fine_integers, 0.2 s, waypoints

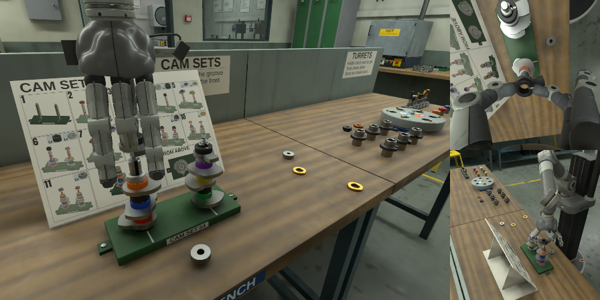R 580 369 198, 0 -1 -100, -91 41 -1, 28, tips 0 -27 158, 30 108 171, 0 24 159, -30 94 177. Camera 206 516 362, 65 -63 -43, -68 -73 3
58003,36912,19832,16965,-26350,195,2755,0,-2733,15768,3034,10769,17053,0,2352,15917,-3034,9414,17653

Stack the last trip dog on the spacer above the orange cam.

58027,36971,18824,16888,-26383,574,1279,0,-1297,15042,3034,10882,16966,0,180,14861,-3034,9405,17661
